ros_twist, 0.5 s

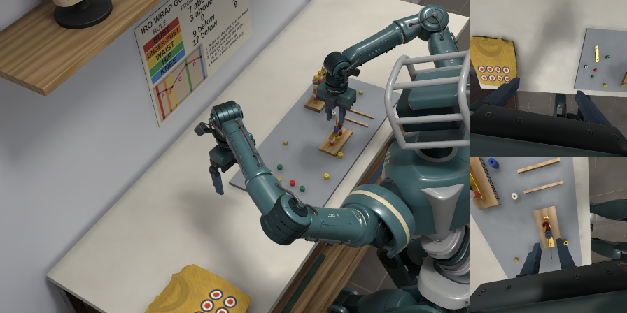R 417 -120 926, 1 0 -100, -99 -16 -1, 31. L 390 342 1087, 0 0 -100, 0 -100 0, 110. Base. Camera -439 1055 2289, 52 -46 -72, -73 -68 -10

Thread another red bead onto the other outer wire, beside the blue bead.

right_twist: {linear: {x: -0.006, y: 0.197, z: 0.030}, angular: {x: 0.00, y: -0.01, z: 0.38}}
right_gripper: {position: 0.031}
left_twist: {linear: {x: 0.000, y: 0.000, z: 0.000}, angular: {x: 0.00, y: 0.00, z: 0.00}}
left_gripper: {position: 0.110}
cmd_vel: {linear: {x: 0.000, y: 0.000}, angular: {z: 0.000}}
